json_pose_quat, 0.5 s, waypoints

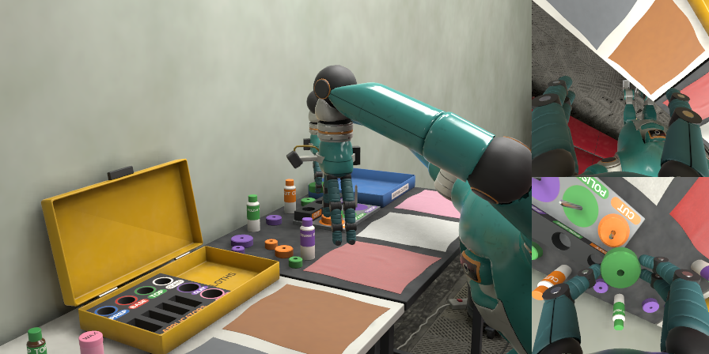R 412 -476 132, 1 0 -100, 0 100 0, 51, tips 0 -35 146, 12 33 146, -12 34 147. L 502 208 246, 0 0 -100, 0 -100 0, 126, tips 0 75 145, 12 -74 147, -12 -74 147. Base. Camera 708 1255 597, -8 -97 -24, -100 9 -3
{"right": {"position": [0.412, -0.476, 0.132], "rotation": [0.003, 0.001, 1.000, 0.001], "gripper": 0.051, "thumb": [0.000, -0.035, 0.146], "index": [0.012, 0.033, 0.146], "middle": [-0.012, 0.034, 0.147]}, "left": {"position": [0.502, 0.208, 0.246], "rotation": [0.001, 1.000, 0.000, 0.000], "gripper": 0.126, "thumb": [0.000, 0.075, 0.145], "index": [0.012, -0.074, 0.147], "middle": [-0.012, -0.074, 0.147]}, "base": [0.000, 0.000, 0.000]}

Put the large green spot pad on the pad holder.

{"right": {"position": [0.351, -0.529, 0.130], "rotation": [0.001, 0.001, 1.000, 0.000], "gripper": 0.035, "thumb": [0.000, -0.031, 0.145], "index": [0.012, 0.030, 0.146], "middle": [-0.012, 0.030, 0.146]}, "left": {"position": [0.502, 0.208, 0.247]}}
